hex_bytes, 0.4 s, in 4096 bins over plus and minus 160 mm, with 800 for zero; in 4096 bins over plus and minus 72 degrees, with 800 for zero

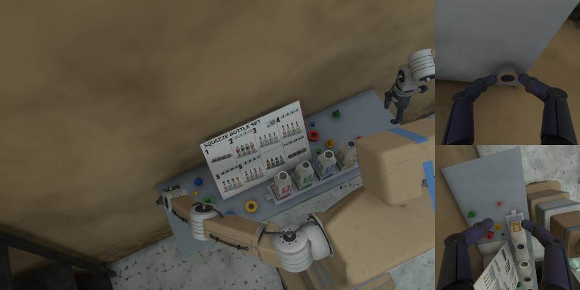R 475 1226 693, 0 100 0, 15 0 -99, 45, tips 0 -31 146, 0 30 147. L -405 1481 510, -31 87 39, -78 0 -62, 33, tips 0 25 146, 0 -24 147. Base. Camera 2286, -11 89 44, 99 13 0

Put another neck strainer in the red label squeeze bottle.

800800800800800800A6480080080080080080081F6B05B6851801894DAF800800800800800800800800800
